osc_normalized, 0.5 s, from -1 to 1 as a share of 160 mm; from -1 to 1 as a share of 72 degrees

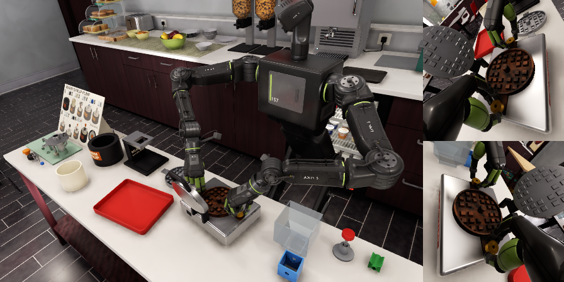R 498 -102 883, 0 0 -100, 63 78 0, 20, tips 16 30 124, 23 64 125, 6 65 125, -10 40 59, -21 40 53. L 499 104 888, 0 1 -100, -62 78 1, 19, tips 15 -29 124, 24 -64 126, 6 -63 125, -10 -41 58, -21 -40 53. Base. Camera 991 568 1626, -54 -64 -54, -72 69 -8

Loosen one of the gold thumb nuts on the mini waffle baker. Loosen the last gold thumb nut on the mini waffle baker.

[0.010, -0.007, -0.005, -0.003, -0.001, 0.441, 0.90, 0.000, 0.000, 0.000, 0.000, 0.000, 0.000, 0.000, 0.000, 0.000, -0.006, 0.004, -0.010, 0.000, 0.000, 0.000, 0.001, 0.004, 0.002, 0.007, -0.004, 0.453, 0.91, -0.005, 0.014, 0.001, 0.000, 0.000, 0.000, -0.002, -0.009, 0.007, -0.003, -0.015, -0.007, -0.002, -0.005, -0.011, 0.000, 0.000, 0.000]
